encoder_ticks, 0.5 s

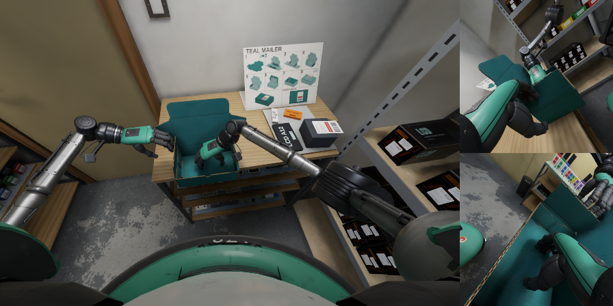R joints 45 10 -62 67 74 -64 -62, 434 76 837, 1 0 -100, -16 99 0, 68, tips 15 6 125, 21 90 125, 4 87 125, -12 91 122, -27 93 108. L joints 14 44 -10 84 105 -79 -82, 434 249 933, 6 -39 -92, -16 90 -40, 57, tips 15 -11 124, 21 -83 125, 4 -82 125, -12 -84 122, -27 -84 111. Torso joints 362. Base. Head 0 53. Camera 84 0 1410, 59 0 -81, 0 -100 0
2557,2165,1348,2807,2885,1321,1347,68,15,6,125,21,90,125,4,87,125,-12,91,122,-27,93,108,2207,2552,1930,3007,3241,1146,1115,57,15,-11,124,21,-83,125,4,-82,125,-12,-84,122,-27,-84,111,362,0,0,2048,2047,2647

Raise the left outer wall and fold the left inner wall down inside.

2554,2162,1345,2792,2885,1321,1337,72,15,3,125,21,91,125,4,90,126,-12,91,122,-27,93,108,2260,2560,1836,3075,3135,1194,1231,49,15,-16,124,21,-79,125,4,-78,125,-12,-79,122,-27,-88,110,361,0,0,2048,2049,2646
